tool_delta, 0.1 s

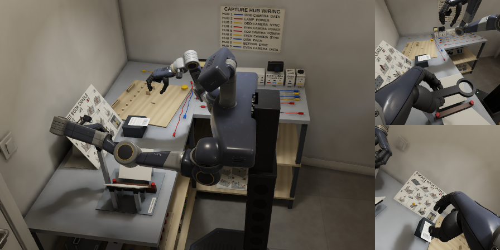R -197 880 1486, -33 94 5, -93 -34 16, 38, tips 15 20 124, 24 73 125, 7 73 125, -10 40 66, -22 39 60. L -398 965 1196, 53 84 -9, -14 -1 -99, 15, tips 14 -30 125, 23 -59 126, 6 -61 125, -10 -43 56, -22 -42 51. Base. Camera 1260, -3 60 80, 100 5 0

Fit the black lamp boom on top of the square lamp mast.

R500500500500500500499t500500500r500500500l500500500 L501500501500499499485t502485496i498509497m500506497r500500500l501501501 B500500500
